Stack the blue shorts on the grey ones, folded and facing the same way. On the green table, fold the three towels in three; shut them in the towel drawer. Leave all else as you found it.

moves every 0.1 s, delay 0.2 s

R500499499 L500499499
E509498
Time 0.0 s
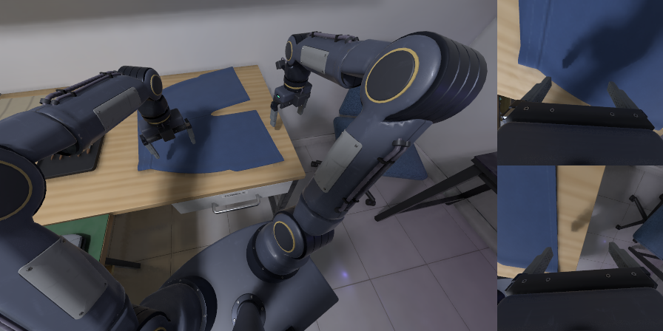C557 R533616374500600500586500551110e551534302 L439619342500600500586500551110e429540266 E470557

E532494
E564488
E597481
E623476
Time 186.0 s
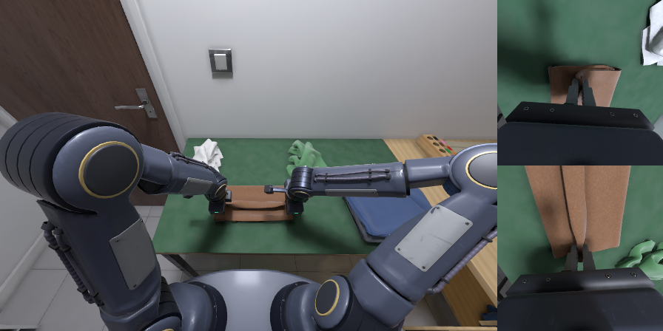C549 R536658337500597524500476597009e596560295 L473658337500597524500476597007e454536282 E500549

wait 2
R500499498498500500514 L499499498498500500505
R500499497496500500515 L499499496496500500517
R499499496496500500500 L500500496496500500500
R499500496496500500527 L500500496496500500521
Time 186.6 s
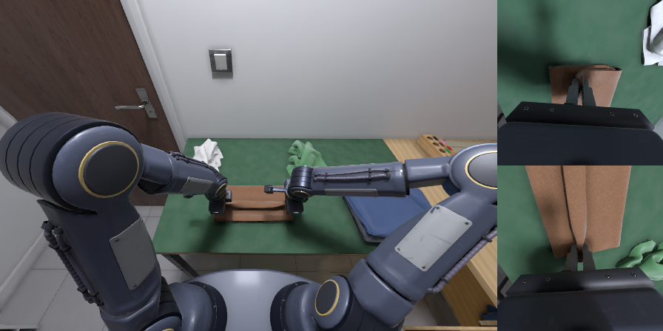C549 R536658337500597524500476597009e597560295 L473658337500597524500476597007e453537283 E500549

R500500496495500500500 L500499496495500500500
R500499495495500500500 L499499495495500500500
R499499491496500500500 L499499492495500500500
R500499487496500500500 L500499487495500500500
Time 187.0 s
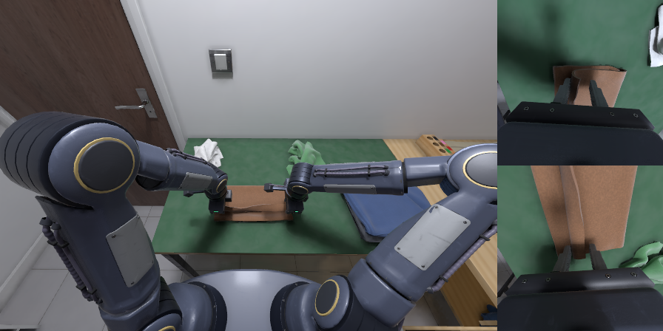C549 R536658335500599516500484599036e597561296 L473658335500599516500484599036e451537284 E500549

R500499485495500500500 L500499484496500500500
R500499484495500500500 L499500484496500500500
R499499484495500500500 L499500484495500500500
R499499484495500500500 L500499484495500500500
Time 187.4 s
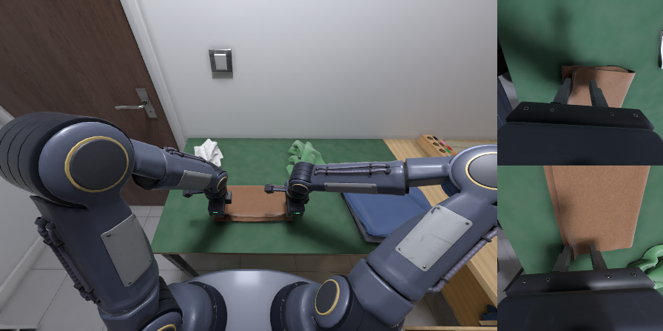C549 R536658331500600509500491600036e597561296 L473658330500600509500491600036e450537284 E500549

R500499484495500500500 L500499484495500500500
R500499485496500500500 L500498485496500499500
R499496488e502499496 L499495488
R499492491e502497493 L499492491499500500500
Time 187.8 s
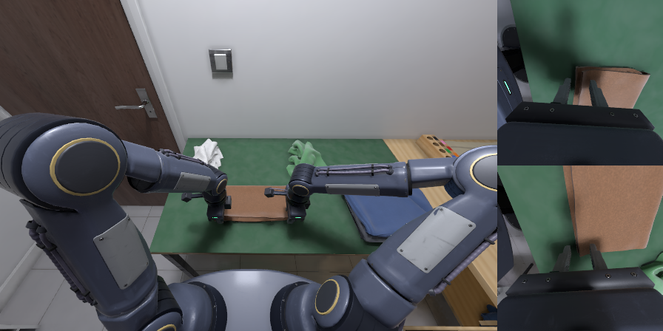C549 R536657324500600502500498600036e598560294 L473658324500600502500498600036e448536283 E500549

R500490492 L499490492
R500489493500500500512 L500489493500500500512
R498485496 L501486497
R497481500500500500524 L502482500500500500524
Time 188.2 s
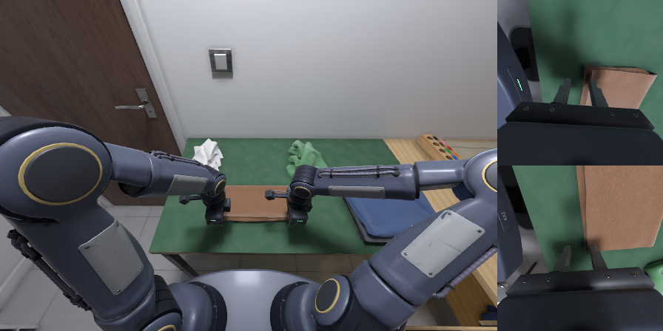C549 R536655320500600500500500600036e598558291 L473655320500600500500500600036e445535279 E500549

R497479502 L502479502
R497481502 L502481502
R497488501 L502487501
R499496500
